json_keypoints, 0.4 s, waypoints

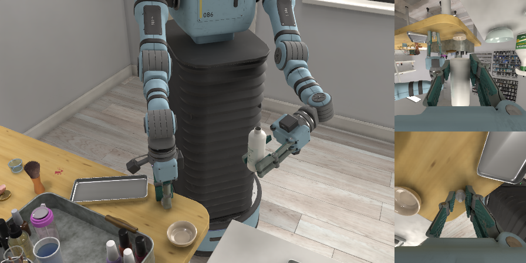R 539 -300 25, 0 0 -100, -100 0 0, 22. L 591 -83 133, 30 -89 -33, 95 32 0, 38. Camera 1219 -423 721, -78 24 -58, 29 96 0
{"right": {"points": [539.8, -300.6, 144.6, 560.1, -300.1, 24.5, 518.4, -300.3, 24.6]}, "left": {"points": [554.4, 24.2, 172.5, 618.6, -73.8, 133.3, 563.4, -92.6, 133.4]}}

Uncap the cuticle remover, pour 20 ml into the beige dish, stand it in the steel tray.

{"right": {"points": [539.4, -300.6, 138.3, 554.2, -300.3, 18.3, 524.6, -300.4, 18.3]}, "left": {"points": [553.6, -1.3, 166.1, 620.8, -98.5, 135.0, 578.0, -116.8, 134.7]}}
